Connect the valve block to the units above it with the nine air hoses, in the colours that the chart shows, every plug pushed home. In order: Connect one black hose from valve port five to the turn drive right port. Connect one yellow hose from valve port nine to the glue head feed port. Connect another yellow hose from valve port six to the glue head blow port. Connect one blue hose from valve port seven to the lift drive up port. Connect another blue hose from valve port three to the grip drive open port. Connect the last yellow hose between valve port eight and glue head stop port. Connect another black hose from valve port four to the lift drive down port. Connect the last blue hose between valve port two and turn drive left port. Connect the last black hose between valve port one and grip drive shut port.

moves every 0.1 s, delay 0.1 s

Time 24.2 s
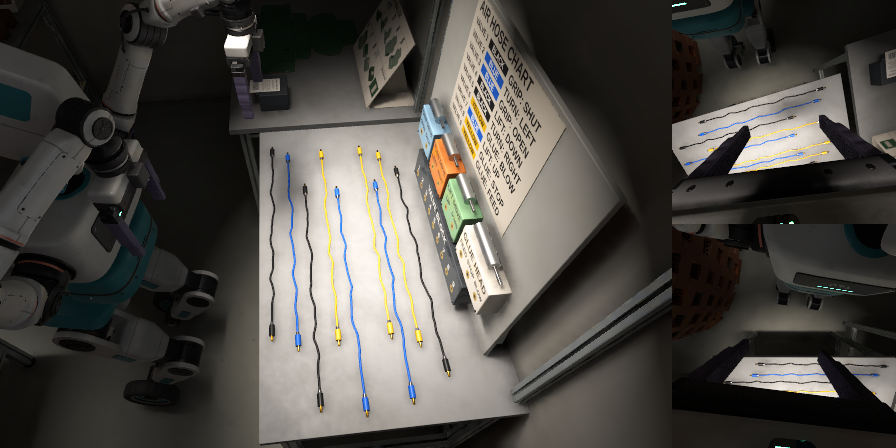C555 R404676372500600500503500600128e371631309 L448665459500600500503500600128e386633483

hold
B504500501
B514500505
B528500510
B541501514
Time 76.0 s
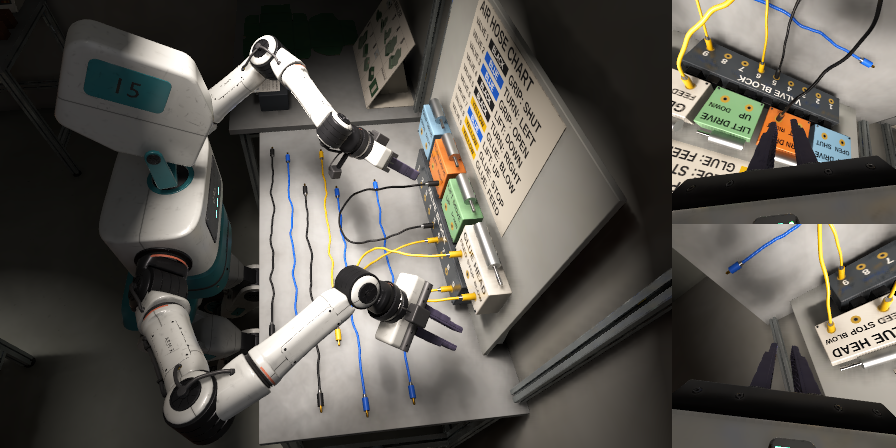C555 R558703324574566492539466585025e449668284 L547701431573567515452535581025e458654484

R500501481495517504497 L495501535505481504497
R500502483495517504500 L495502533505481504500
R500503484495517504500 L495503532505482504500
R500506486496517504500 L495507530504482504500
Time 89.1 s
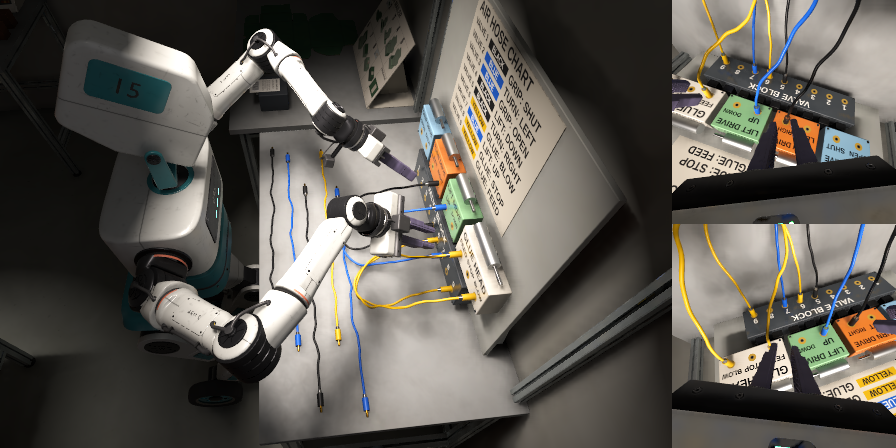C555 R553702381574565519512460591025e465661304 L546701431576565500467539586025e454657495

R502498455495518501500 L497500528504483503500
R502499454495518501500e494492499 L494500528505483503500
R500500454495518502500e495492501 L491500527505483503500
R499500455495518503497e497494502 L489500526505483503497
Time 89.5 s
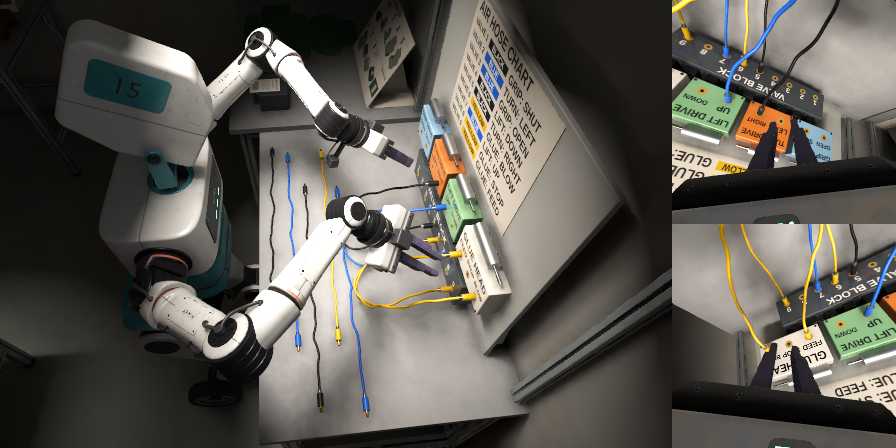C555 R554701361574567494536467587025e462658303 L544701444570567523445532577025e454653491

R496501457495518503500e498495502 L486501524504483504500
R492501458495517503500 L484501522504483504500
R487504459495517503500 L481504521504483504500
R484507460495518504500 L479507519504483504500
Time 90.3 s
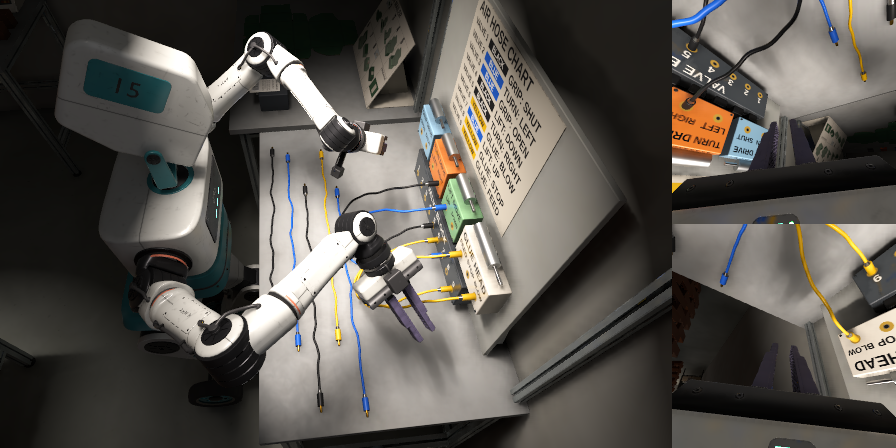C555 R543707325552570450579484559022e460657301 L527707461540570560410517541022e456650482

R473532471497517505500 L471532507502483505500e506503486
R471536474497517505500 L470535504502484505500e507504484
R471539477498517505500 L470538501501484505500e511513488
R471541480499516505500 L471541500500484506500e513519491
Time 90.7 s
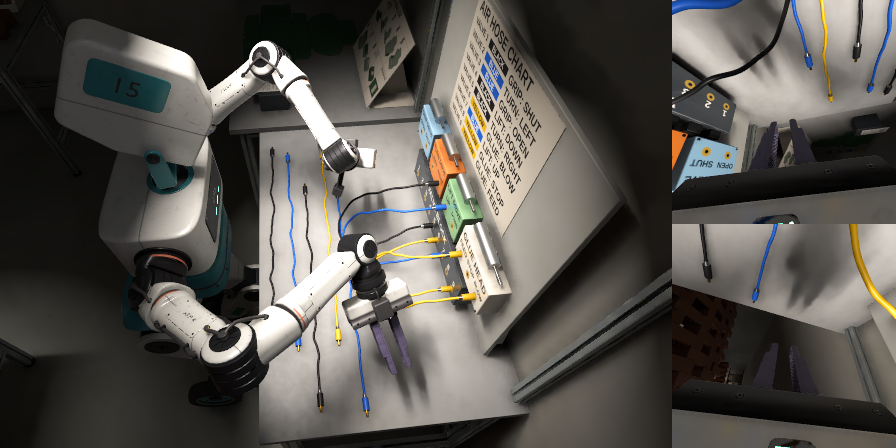C555 R533720314535570438591491540022e461660300 L515720464521570568403510520022e459652476

R473541484499515504500e507513499 L473542498500485505500
R475540486499514504500e508513501 L475541496500487504500
R479537491499510504500 L480537496500490504500
R485531494500507503500 L487531497499493503500
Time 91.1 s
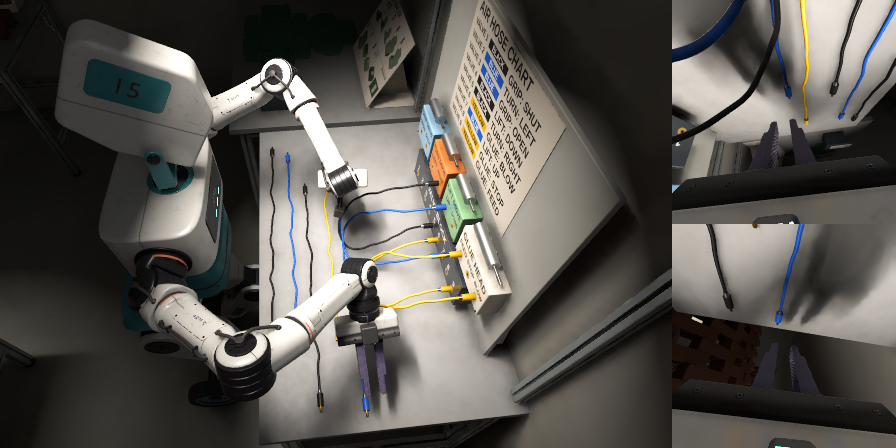C555 R519740305513570430599498516022e464667299 L502740462499570571400502496022e465661473

R492522496500504501500 L493521498
R497513498 L497513500500499500500
R500506500 L499506500
hold
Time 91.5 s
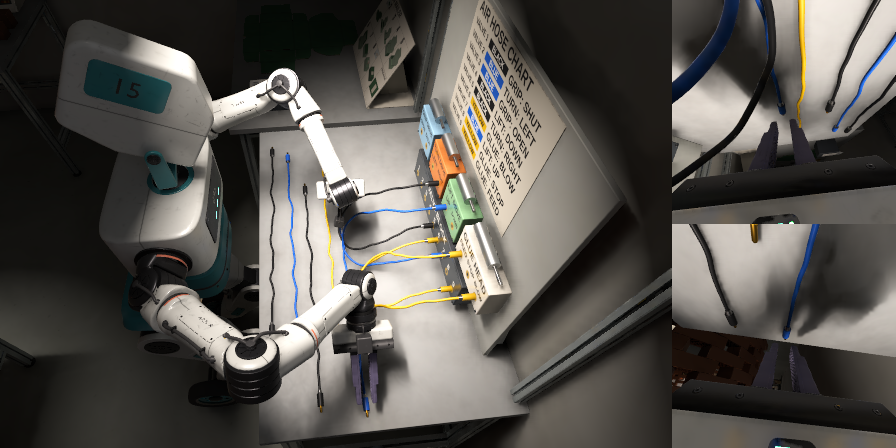C555 R516748304508570429599500511022e466671299 L499748462494570571400500491022e467667471

hold
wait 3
L501500500
hold
hold
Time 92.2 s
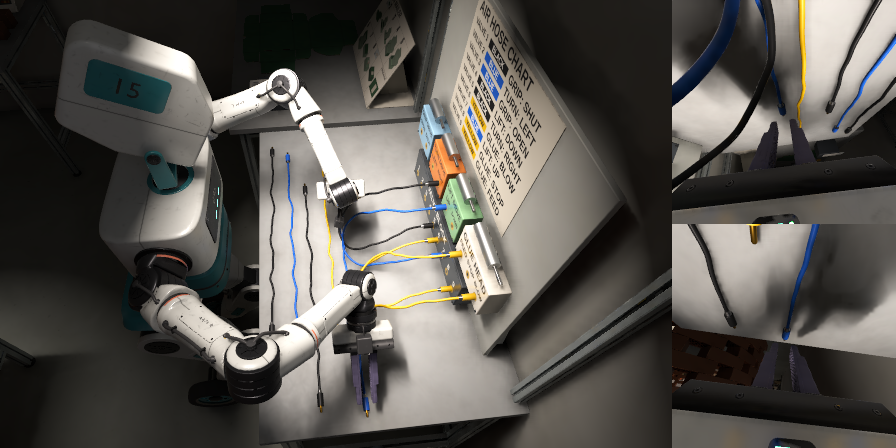C555 R517748304508570430599500512022e466671299 L499748462494571571400500491022e468668471

hold
R500507501 L500508500
R500515502 L500515500
R501518501 L500518500
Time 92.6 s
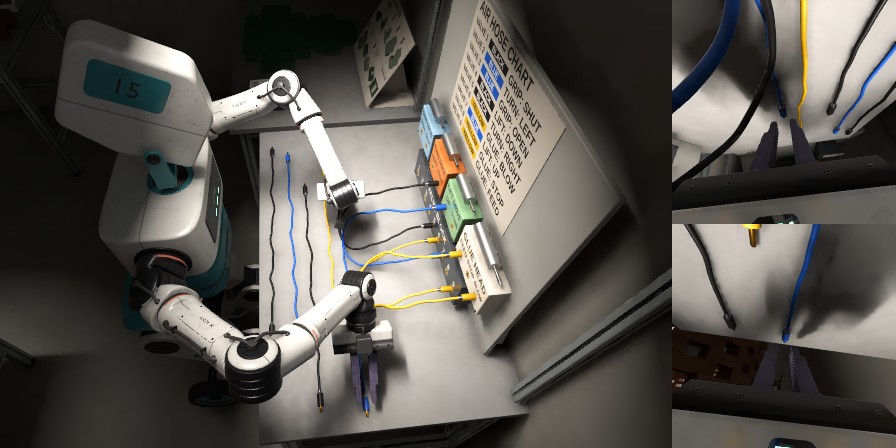C555 R517749304508571430599500511022e467672299 L499749462494571571400500491022e468668471

R501516500 L500516500
R500512500 L500512500
R500509500 L500509500
R500505500 L500505500
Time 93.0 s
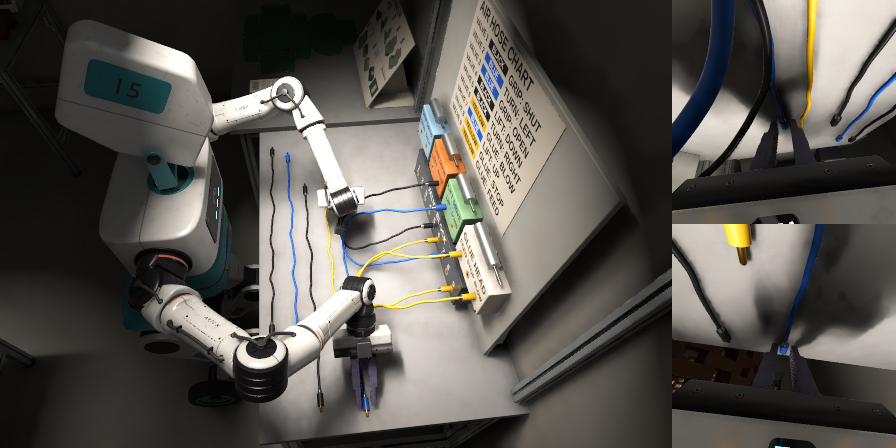C555 R517756305508570429599500511022e469675300 L500756462494570571400500491022e469672470

hold
R500501500501500500478 L500501500499500501478
hold
R500502500 L500501500500500500500
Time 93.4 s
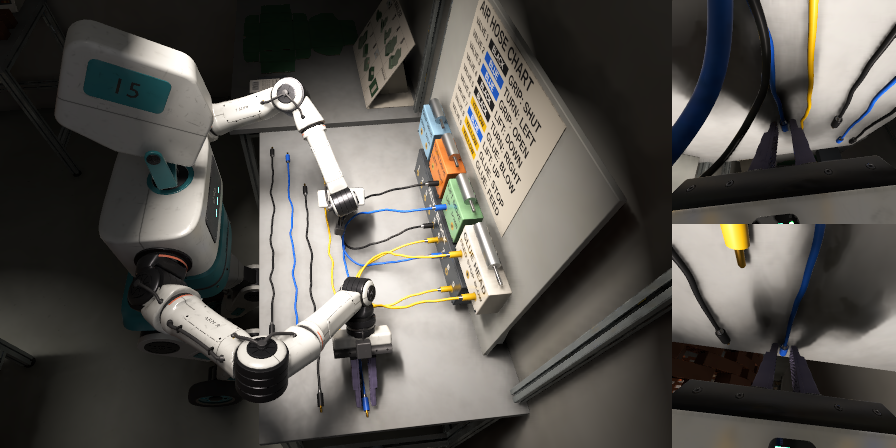C555 R517757305508571430599500511022e469675300 L500757462493571570400500491022e470673470

hold
hold
hold
R501502500500500500500
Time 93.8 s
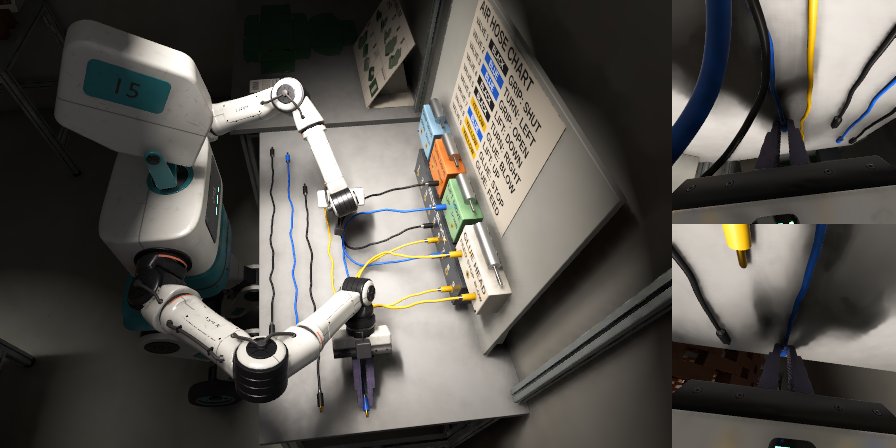C555 R516757305508571430599500511013e469675300 L499757462494571571400500491013e470673470

hold
hold
R501498500 L501497500
R500492501 L500491499
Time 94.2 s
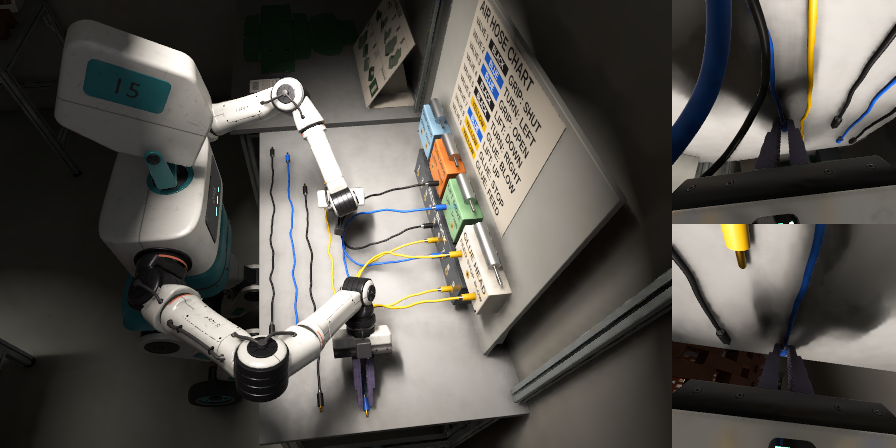C555 R517757305508570429599500511013e469675300 L499757462494571570400500491013e470673470

R498482504500498500500 L499482500500502500500
R497473506500495500500 L497474501500505500500
R494468509500491500500 L495468503500508500500
R492465512500488501500e484480492 L493464505500511500500
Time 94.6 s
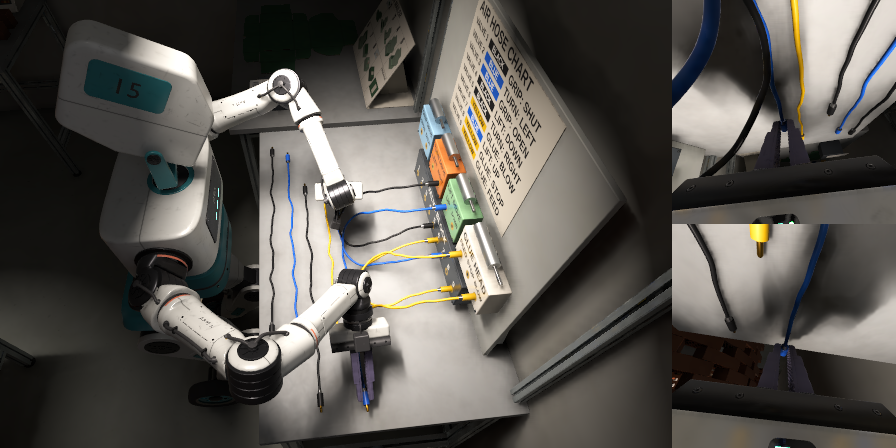C555 R516748307512571430599500517013e467672299 L499749462498571570400500497013e468668472

R490463514500485501500e482479492 L491463507500515500500
R489464516500483500500 L490464509500517500500
R493466519500483499500 L494466511501516500500
R500467522500484499500 L500468513501515499500e476478523
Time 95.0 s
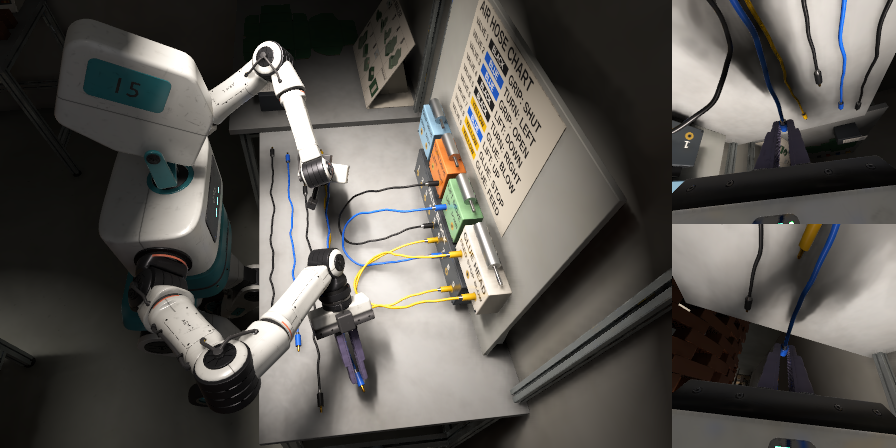C555 R511733313529571436591499540013e458664294 L495733465515571569402501520013e460655481

R510469528501486499500 L508470515500513498500e477482524
R517471533501487498500 L515472516499511497500e479489526
R523473538502488496500 L521475517498510496500e481494526
R525475541503489496500 L524476517498510496500e482497525
